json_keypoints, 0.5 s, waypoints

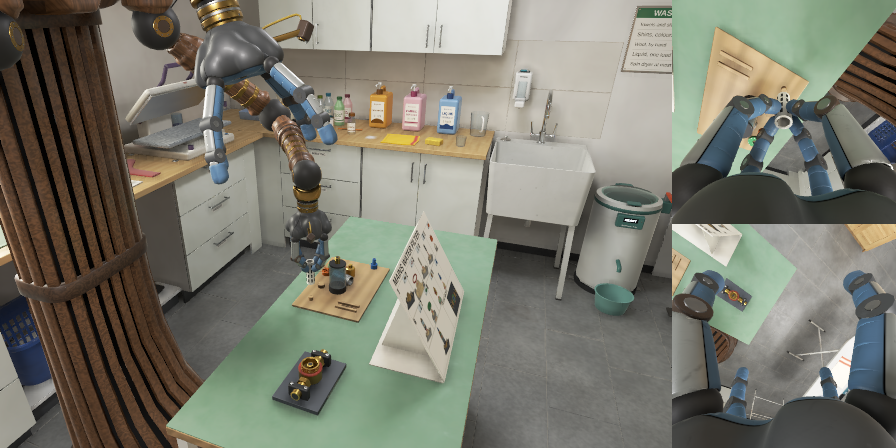R 712 -290 648, 34 -3 -94, -16 -99 -3, 195, tips 0 -110 179, 109 0 179, 0 109 179, -109 0 179. L 550 198 142, 0 0 -100, -30 -95 0, 18, tips 0 18 179, 19 0 179, 0 -20 179, -19 0 179. Base. Camera 1048 -891 847, -32 84 -43, 94 35 0
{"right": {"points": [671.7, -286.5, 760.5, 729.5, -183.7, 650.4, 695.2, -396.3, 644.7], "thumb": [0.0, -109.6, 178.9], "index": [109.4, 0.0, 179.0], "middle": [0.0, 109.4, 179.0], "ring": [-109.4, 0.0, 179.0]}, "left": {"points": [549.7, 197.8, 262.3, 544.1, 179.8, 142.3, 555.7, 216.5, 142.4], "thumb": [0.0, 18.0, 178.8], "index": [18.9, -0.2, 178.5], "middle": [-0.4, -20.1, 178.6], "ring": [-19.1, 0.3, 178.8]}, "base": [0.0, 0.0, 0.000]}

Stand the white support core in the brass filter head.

{"right": {"points": [673.4, -287.9, 759.5, 731.1, -185.1, 649.5, 696.9, -397.7, 643.7]}, "left": {"points": [598.1, 86.6, 275.9, 591.2, 77.0, 155.9, 604.1, 96.9, 156.0], "thumb": [0.0, 6.2, 172.0], "index": [2.5, -0.1, 168.9], "middle": [-0.2, -1.9, 168.6], "ring": [-1.1, 0.1, 168.9]}, "base": [-0.1, 0.0, 0.000]}
